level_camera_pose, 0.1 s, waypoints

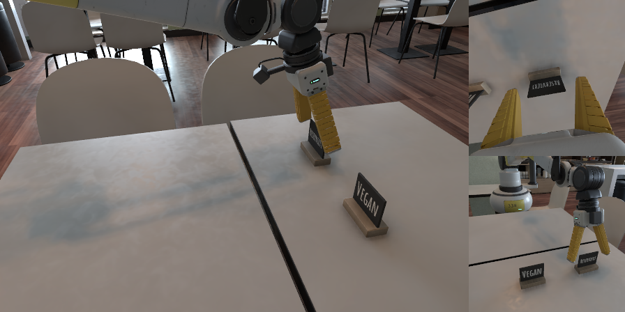R 167 348 609, 28 96 6, -21 0 98, 111. Camera 1149, -1 55 84, 100 2 0
R542587402528596506479500598111

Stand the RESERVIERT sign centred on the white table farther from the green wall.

R543589402529596506479500598111
